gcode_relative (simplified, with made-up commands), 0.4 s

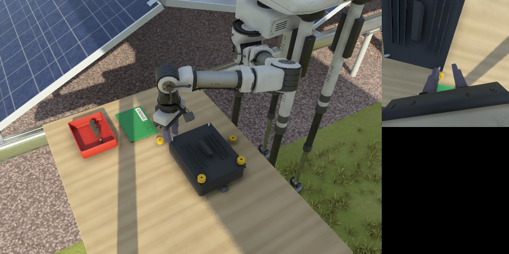R 700 209 119, 0 1 -100, 88 47 1, 32. Base. Camera 1036 902 914, -36 -61 -70, -86 51 0

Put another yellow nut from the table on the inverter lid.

G91 G1 X2.7 Y-73.4 Z-35.8 A-0.1 B0.0 C38.4 S32.2
